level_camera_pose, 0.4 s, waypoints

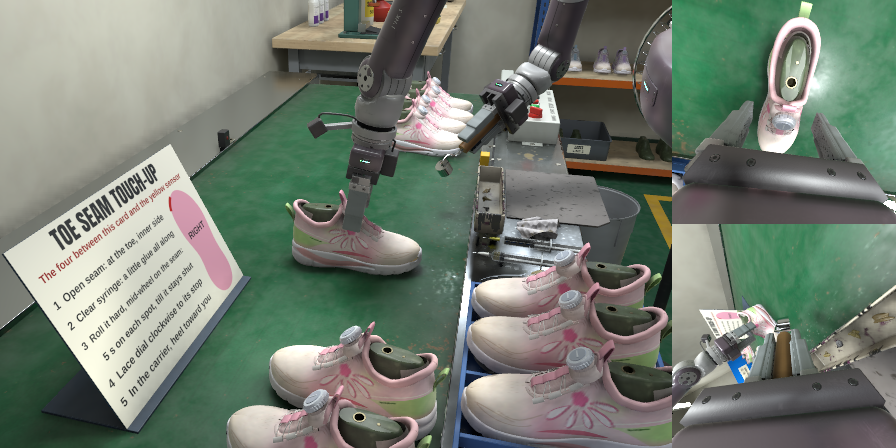R 260 384 1093, -71 60 -37, 54 80 27, 22. L 34 427 873, -17 99 3, 19 1 98, 83. Base. Camera 512, 0 46 89, 100 0 0
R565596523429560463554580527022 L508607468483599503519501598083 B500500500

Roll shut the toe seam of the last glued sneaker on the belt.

R565596523429560463553580527012 L508618468483599503519500598083
